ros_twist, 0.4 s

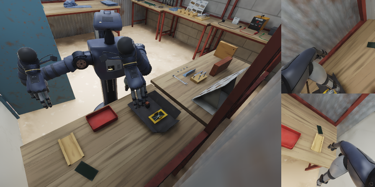R 357 -437 218, 0 0 -100, 100 0 0, 96, tips 15 -12 123, 24 105 124, 6 106 125, -10 40 71, -22 39 64. L 606 -74 321, 0 0 -100, -100 0 0, 96, tips 15 12 123, 21 -106 124, 4 -106 125, -13 -107 122, -28 -104 102. Base. Camera 1007 -265 771, -62 37 -69, 44 89 8

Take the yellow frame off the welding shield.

right_twist: {linear: {x: 0.000, y: 0.000, z: 0.000}, angular: {x: 0.00, y: 0.00, z: 0.00}}
right_gripper: {position: 0.078}
right_thumb: {thumb_x: 0.000, thumb_y: 0.027, thumb_z: 0.002}
right_index: {index_x: 0.002, index_y: -0.038, index_z: 0.003}
right_middle: {middle_x: 0.000, middle_y: -0.030, middle_z: 0.000}
right_ring: {ring_x: -0.001, ring_y: 0.002, ring_z: -0.012}
right_little: {little_x: 0.003, little_y: 0.000, little_z: -0.004}
left_twist: {linear: {x: -0.005, y: 0.035, z: -0.028}, angular: {x: 0.00, y: 0.00, z: 0.02}}
left_gripper: {position: 0.080}
left_thumb: {thumb_x: 0.000, thumb_y: -0.031, thumb_z: 0.003}
left_index: {index_x: 0.000, index_y: 0.028, index_z: 0.002}
left_middle: {middle_x: 0.000, middle_y: 0.030, middle_z: 0.000}
left_ring: {ring_x: 0.000, ring_y: 0.030, ring_z: 0.000}
left_little: {little_x: 0.000, little_y: 0.022, little_z: 0.010}
cmd_vel: {linear: {x: 0.000, y: 0.000}, angular: {z: 0.000}}
